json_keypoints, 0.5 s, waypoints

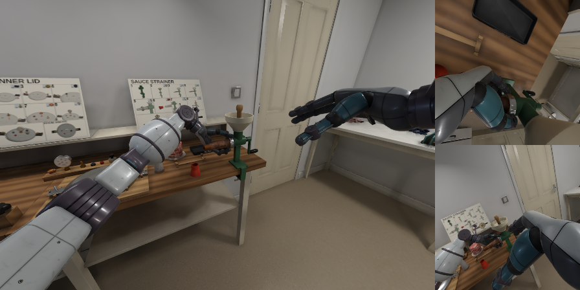R 606 -232 1169, 40 73 -55, 91 -38 16, 119, tips 21 -13 152, 30 130 154, 6 130 155. L 944 -106 989, -14 -98 -13, -25 -9 96, 52, tips 22 -19 153, 31 -92 154, 5 -91 154. Base. Head -4 23. Camera 270 -6 1265, 92 -6 -39, -7 -100 0
{"right": {"points": [557.8, -319.8, 1235.8, 543.0, -205.7, 1158.4, 669.5, -259.0, 1180.5], "thumb": [21.3, -13.5, 151.9], "index": [30.0, 129.6, 153.6], "middle": [5.7, 130.2, 154.5]}, "left": {"points": [961.1, 12.1, 1005.1, 935.2, -109.0, 1023.7, 953.0, -102.2, 954.7], "thumb": [21.9, -19.4, 153.2], "index": [30.9, -91.8, 154.3], "middle": [5.3, -90.9, 153.9]}, "base": [0.0, 0.0, 0.000], "head": [-0.066, 0.403]}

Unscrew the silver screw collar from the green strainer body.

{"right": {"points": [557.9, -319.9, 1235.8, 543.1, -205.8, 1158.4, 669.6, -258.9, 1180.6]}, "left": {"points": [963.9, 12.7, 990.8, 942.9, -106.5, 1014.3, 947.0, -104.8, 957.4], "thumb": [23.1, -39.6, 150.1], "index": [29.9, -80.0, 152.2], "middle": [5.7, -84.9, 152.3]}, "base": [0.1, 0.0, 0.000]}
